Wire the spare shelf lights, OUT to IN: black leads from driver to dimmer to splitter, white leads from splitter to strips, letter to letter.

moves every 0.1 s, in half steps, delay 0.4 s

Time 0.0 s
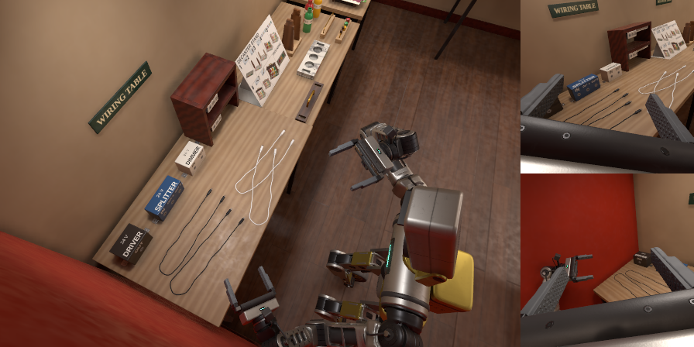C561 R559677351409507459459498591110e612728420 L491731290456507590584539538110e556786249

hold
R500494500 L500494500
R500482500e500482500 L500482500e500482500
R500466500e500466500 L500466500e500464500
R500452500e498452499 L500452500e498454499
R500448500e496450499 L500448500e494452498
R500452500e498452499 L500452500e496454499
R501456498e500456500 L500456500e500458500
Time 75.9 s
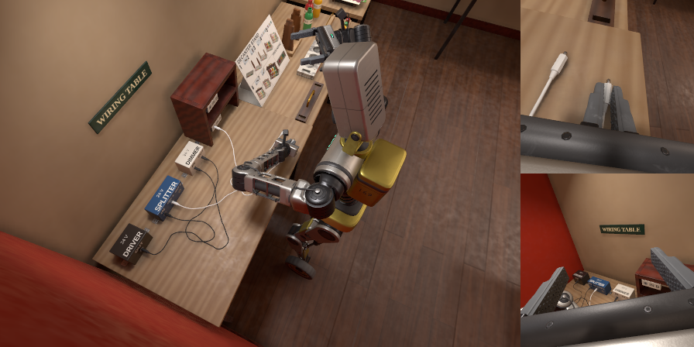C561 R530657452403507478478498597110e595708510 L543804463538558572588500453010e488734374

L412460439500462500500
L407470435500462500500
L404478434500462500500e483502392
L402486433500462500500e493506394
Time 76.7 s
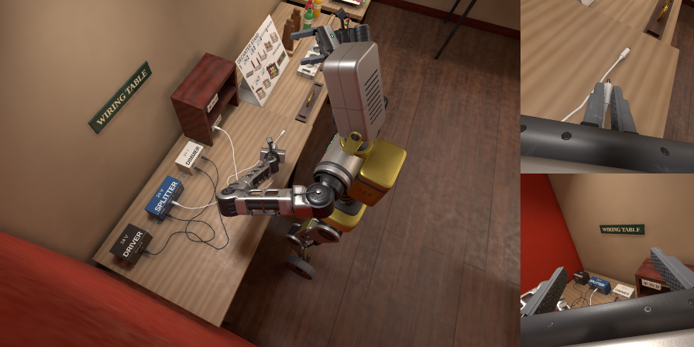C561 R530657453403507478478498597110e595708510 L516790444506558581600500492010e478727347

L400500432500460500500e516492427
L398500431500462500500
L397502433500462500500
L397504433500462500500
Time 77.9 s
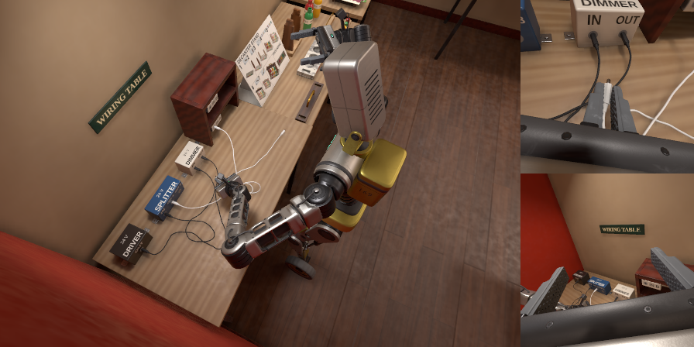C561 R530657453403507478478498597110e595708510 L452790399443557559571500570010e486723305

L421520473500474500500e486506531
L444518489500484500500
L470510499
hold
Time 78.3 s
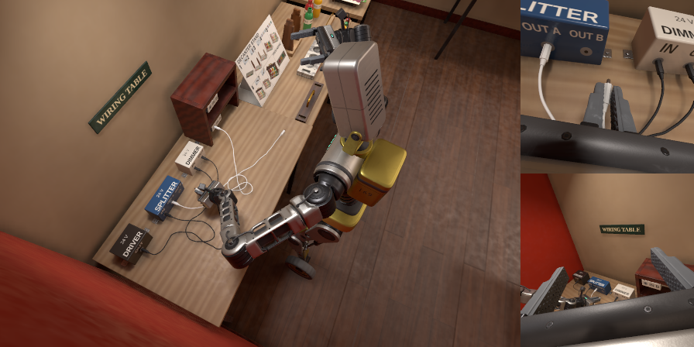C561 R530657453403507478478498597110e595708510 L430794387429557541550500587010e486724305

hold
L502500501500500500500
L499500502
L493500506
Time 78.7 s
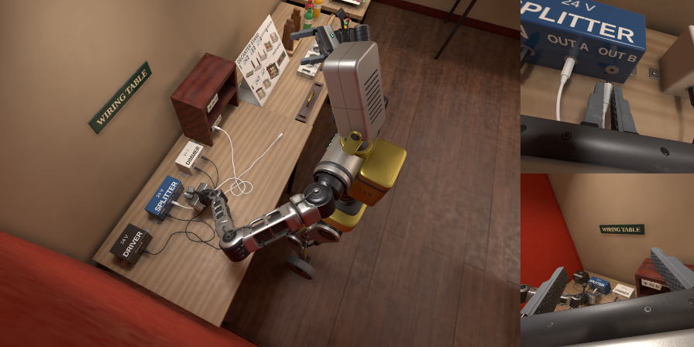C561 R530657453403507478478498598110e595708510 L420797384425557533540500592010e484725310

L487498512498500499500
L484498513
L484498509
L485496505501500503500
L485494505
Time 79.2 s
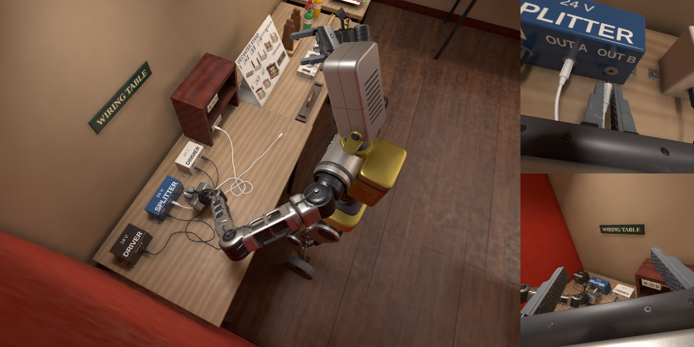C561 R530657453403507478478498597110e595708510 L419797385425557533540500592010e484725311

L483494506501500503500
L477490510500500504500
L470484512501500507500
L469482513503500508500
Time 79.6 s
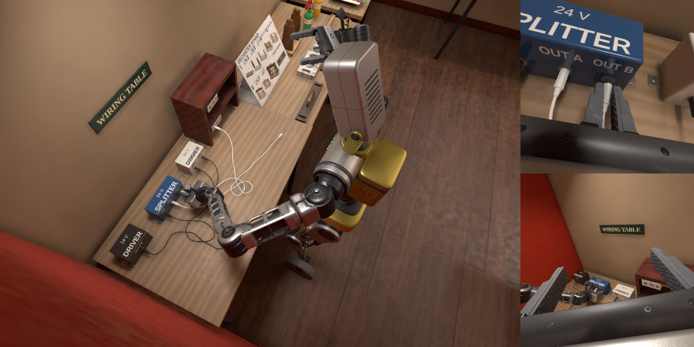C561 R530657453403507478478498597110e595708510 L416797386425557533540500592010e483726313

L473480509
L477482510
R497502503 L490488504502500505500
L504496500501500503500
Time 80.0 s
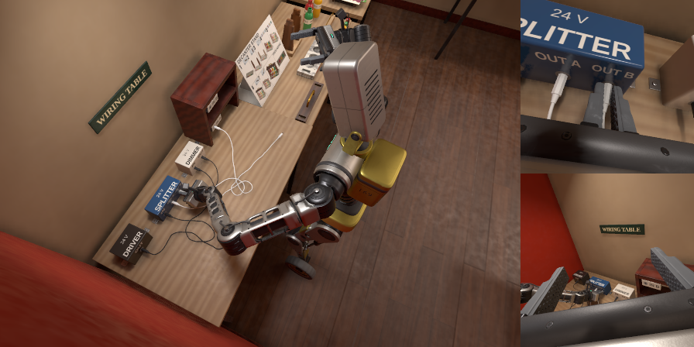C561 R530657452403507478478498597110e595708510 L414797387425558533541501591010e482726315

L507498499502500501500
L507498499
L507498499500500500500
hold
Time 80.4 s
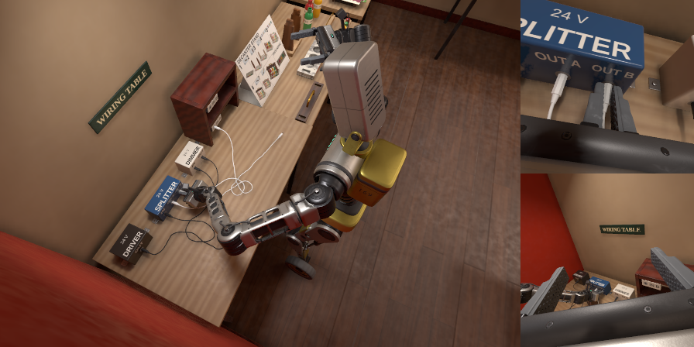C561 R530657453403507478478498597110e595708510 L414797387425558533541501591010e482726315

hold
L502498501
hold
hold
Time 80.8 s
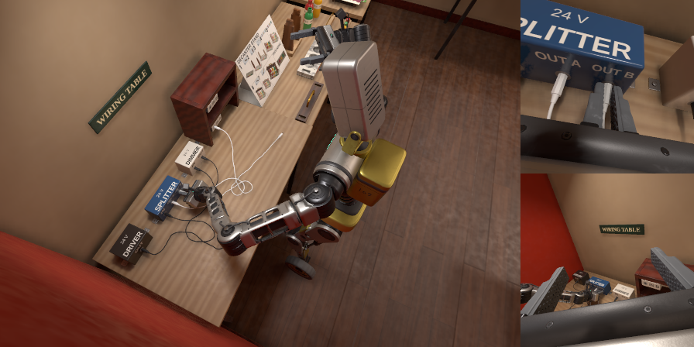C561 R529657453403507478478498598110e595708510 L414797387425558533540500592010e482726315

L503498499
L500500500
hold
hold
hold
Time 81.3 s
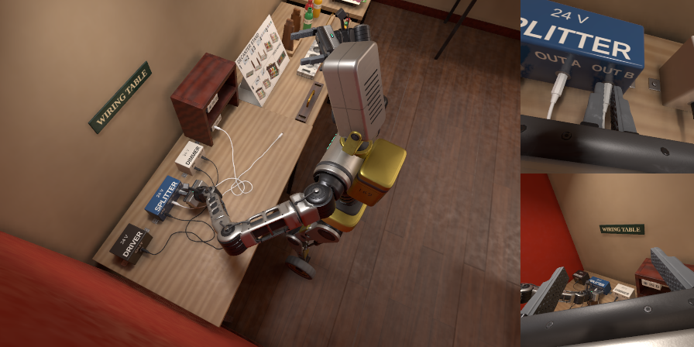C561 R530657453403507478478498597110e595708510 L414797387425558533540500592010e482726315

L500500500500500500510
hold
hold
hold
hold
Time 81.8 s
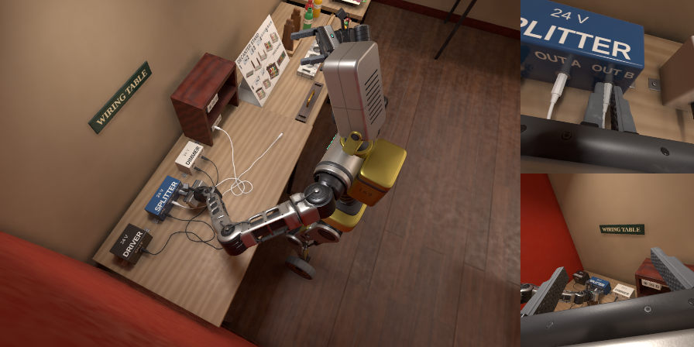C561 R530657453403507478478498597110e595708510 L414797387425558533540500592010e482726315

L515490500500502500500
L537476500500506500523
L561468509500516500500
L578468527500528500500
L588472544500536500500
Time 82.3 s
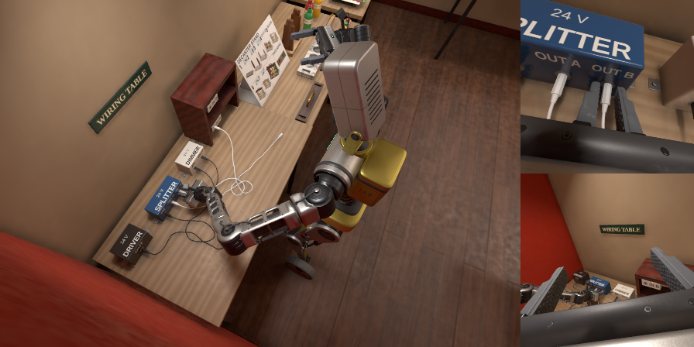C561 R530657453403507478478498597110e595708510 L414797387425558533540500591020e482726315

L591476553500538500500
L590482560500540500500
L588486565502540501500
L587488567502540501500
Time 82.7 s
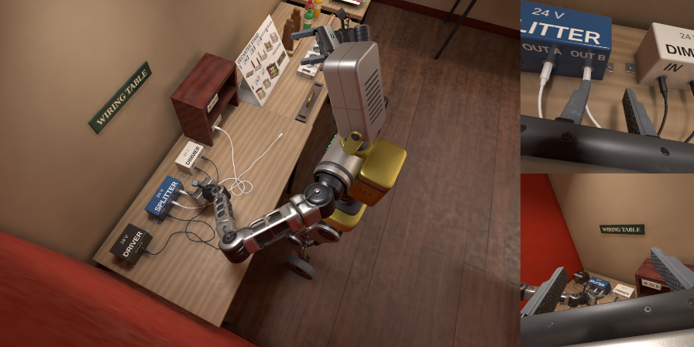C561 R530657453403507478478498597110e595708510 L428790391431558543553500585043e484723309

L587490567500540500500
L587492567500540500500
L587494569501540498500
L585496568501538498500
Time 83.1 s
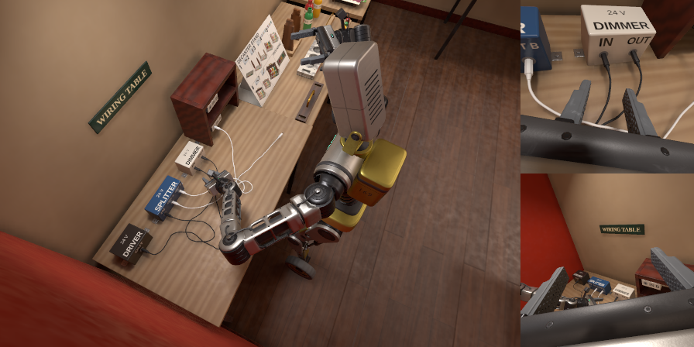C561 R530657453403507478478498597110e595708510 L447787404446557562575501566043e485721307

L585496568500538500500
L587498569500540500500
L584498570500540500500
L584502570500540500500
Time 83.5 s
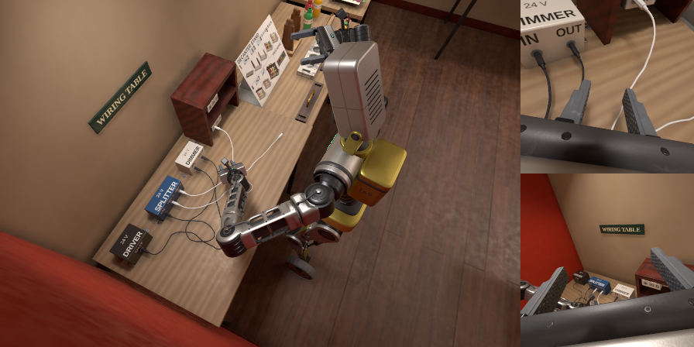C561 R530657453403507478478498597110e595708510 L465785419466557575591500541043e482721313

L583504568500538500500
L583504568500538500500
L583504568500540500500
L583506568500540500500
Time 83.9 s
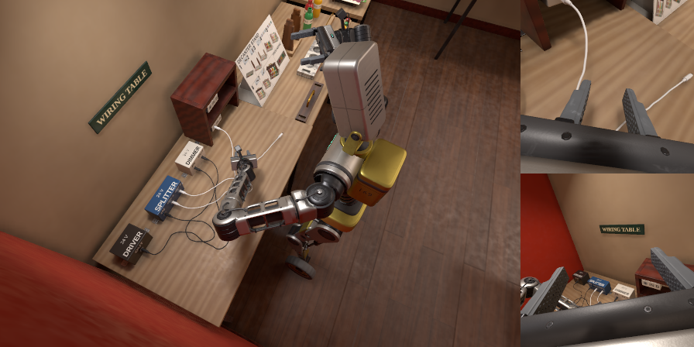C561 R530657453403507478478498598110e595708510 L483785434489557581599501513043e478720325

L581508567500538500500
L581510567501538498500
L579514566501540498500
L578520563498538499500
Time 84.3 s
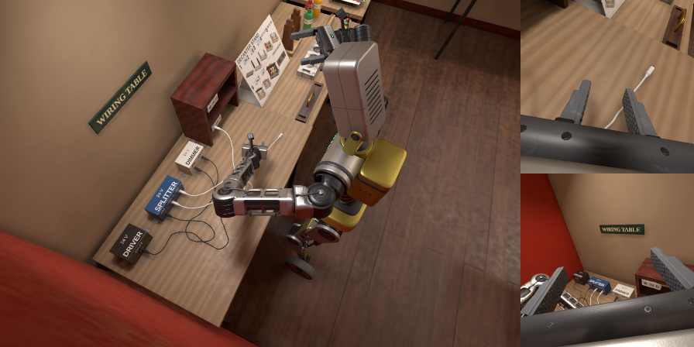C561 R530657453403507478478498598110e595708510 L501786449512557581599501484043e476717343

L572524561500536500500
L559528547500532500500
L539532531500524500500
L522522515500514500500
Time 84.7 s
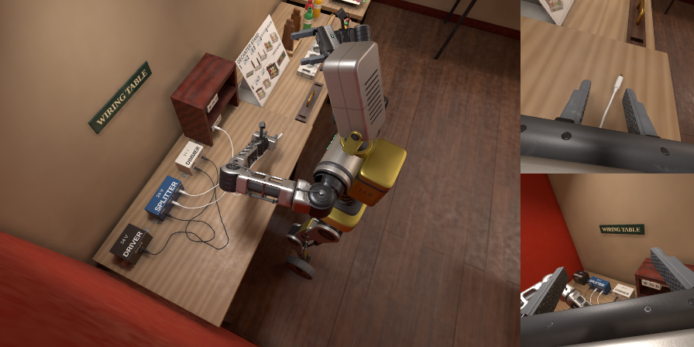C561 R530657453403507478478498598110e595708510 L518788464536557574590500457043e479715364

L509510506
hold
hold
L498504499500500500481
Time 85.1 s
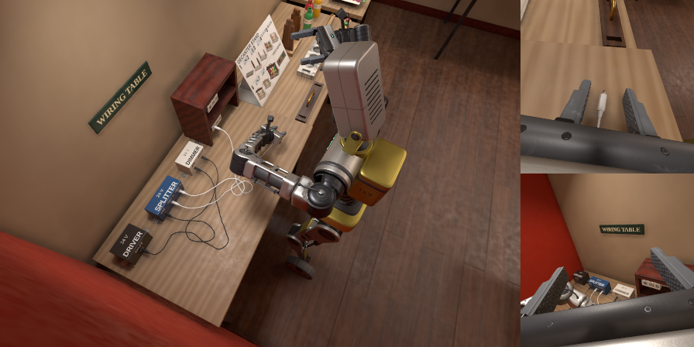C561 R530657453403507478478498598110e595708510 L529794473550557565579500439043e487718381

L496522500
L496540500499498502500
L498542499
L500532500
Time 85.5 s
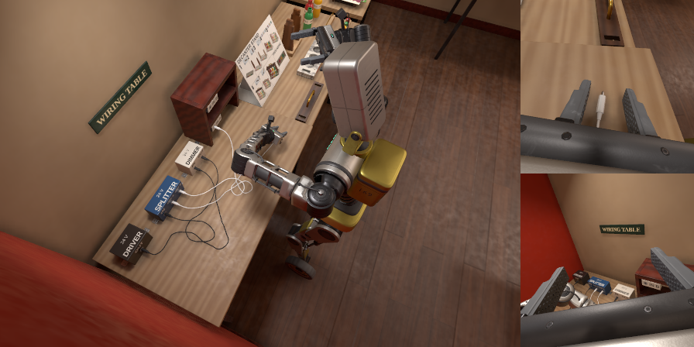C561 R530657453403507478478498597110e595708510 L529795473551557565579500438042e488719382

L500522500
L500512500
hold
L500504500
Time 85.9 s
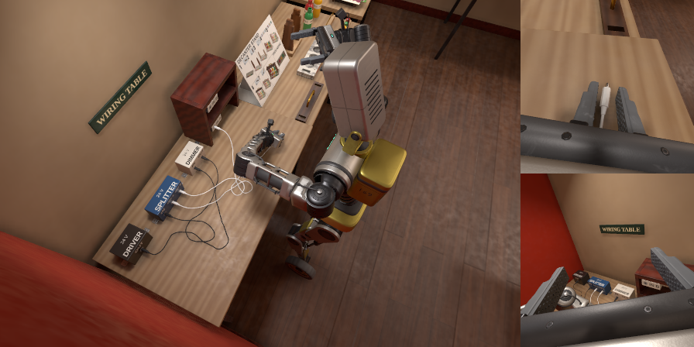C561 R530657453403507478478498597110e595708510 L528802473550557565579500439024e490725383

L500504500500500500475
hold
hold
L497504501
